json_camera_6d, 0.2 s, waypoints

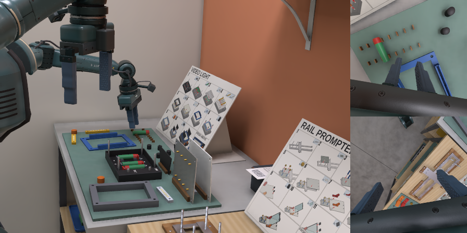R -158 -48 904, -4 96 27, 36 -24 90, 110. L -154 26 1848, 11 94 33, -27 34 -90, 29. Base. Camera 620, 4 -96 -28
{"right": {"position": [-0.158, -0.048, 0.904], "rotation": [-0.931, -0.136, 0.339, 0.363, -0.241, 0.900], "gripper": 0.110}, "left": {"position": [-0.154, 0.026, 1.848], "rotation": [0.958, -0.011, -0.286, -0.265, 0.344, -0.901], "gripper": 0.029}, "base": [0.000, 0.000, 0.000]}

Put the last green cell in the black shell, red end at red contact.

{"right": {"position": [-0.158, -0.048, 0.904], "rotation": [-0.931, -0.136, 0.339, 0.363, -0.241, 0.900], "gripper": 0.110}, "left": {"position": [-0.142, 0.017, 1.888], "rotation": [0.985, -0.168, -0.049, 0.013, 0.352, -0.936], "gripper": 0.029}, "base": [0.000, 0.000, 0.000]}
